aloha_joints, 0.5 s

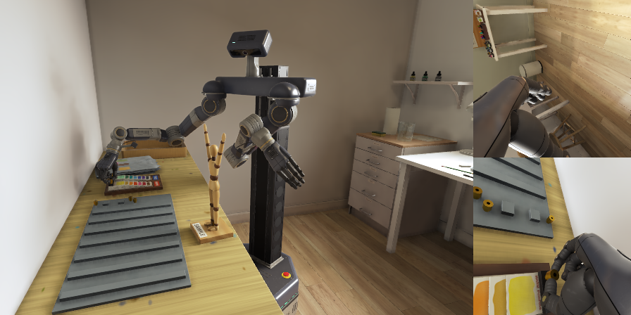R joints 64 55 -63 65 71 -67 -43, 561 -400 51, 0 0 -100, 87 50 0, 2, tips 18 35 106, 18 61 108, 6 44 71, -10 40 63, -21 39 57. L joints -69 46 81 135 -95 -93 -35, 199 341 186, -70 29 -65, -58 -76 29, 96, tips 15 12 123, 21 -106 124, 4 -106 125, -13 -107 122, -28 -104 102. Torso joints 515. Base. Camera 1057 882 533, -70 -66 -27, -69 72 1
[-1.201, 0.795, 1.409, 2.358, -1.664, -1.630, -0.617, 1.00, 0.015, 0.012, 0.123, 0.021, -0.106, 0.124, 0.004, -0.106, 0.125, -0.013, -0.107, 0.122, -0.028, -0.104, 0.102, 1.109, 0.963, -1.096, 1.136, 1.244, -1.173, -0.751, 0.02, 0.018, 0.035, 0.106, 0.018, 0.061, 0.108, 0.006, 0.044, 0.071, -0.010, 0.040, 0.063, -0.021, 0.039, 0.057, 0.515, 0.000, 0.000, 0.000]

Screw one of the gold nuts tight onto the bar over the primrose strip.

[-1.201, 0.793, 1.411, 2.357, -1.662, -1.630, -0.616, 1.00, 0.015, 0.012, 0.123, 0.021, -0.106, 0.124, 0.004, -0.106, 0.125, -0.013, -0.107, 0.122, -0.028, -0.104, 0.102, 1.155, 0.847, -1.165, 1.408, 0.687, -1.122, 0.145, 0.00, 0.019, 0.042, 0.102, 0.019, 0.051, 0.103, 0.006, 0.044, 0.066, -0.010, 0.040, 0.058, -0.021, 0.040, 0.053, 0.515, 0.000, 0.000, 0.000]
